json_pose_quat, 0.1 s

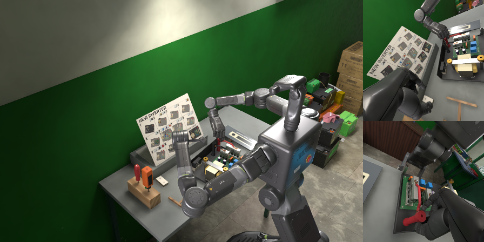R 463 -100 111, 0 0 -100, -94 35 0, 18, tips 15 24 124, 15 70 125, 6 44 74, -10 40 66, -21 40 60. L 366 302 273, 0 0 -100, -71 71 0, 19, tips 15 -23 124, 15 -71 125, 6 -43 74, -10 -40 66, -22 -39 59. Base. Camera -531 1197 1375, 58 -57 -57, -70 -71 -1
{"right": {"position": [0.463, -0.100, 0.111], "rotation": [0.000, -0.569, 0.822, 0.000], "gripper": 0.018, "thumb": [0.015, 0.024, 0.124], "index": [0.015, 0.070, 0.125], "middle": [0.006, 0.044, 0.074], "ring": [-0.010, 0.040, 0.066], "little": [-0.021, 0.040, 0.060]}, "left": {"position": [0.366, 0.302, 0.273], "rotation": [0.001, -0.383, 0.924, -0.002], "gripper": 0.019, "thumb": [0.015, -0.023, 0.124], "index": [0.015, -0.071, 0.125], "middle": [0.006, -0.043, 0.074], "ring": [-0.010, -0.040, 0.066], "little": [-0.022, -0.039, 0.059]}, "base": [0.000, 0.000, 0.000]}

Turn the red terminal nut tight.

{"right": {"position": [0.462, -0.102, 0.110], "thumb": [0.014, 0.024, 0.124], "index": [0.015, 0.069, 0.125], "ring": [-0.010, 0.040, 0.065]}, "left": {"position": [0.367, 0.303, 0.273], "thumb": [0.016, -0.023, 0.124], "middle": [0.006, -0.044, 0.074], "little": [-0.021, -0.039, 0.060]}}
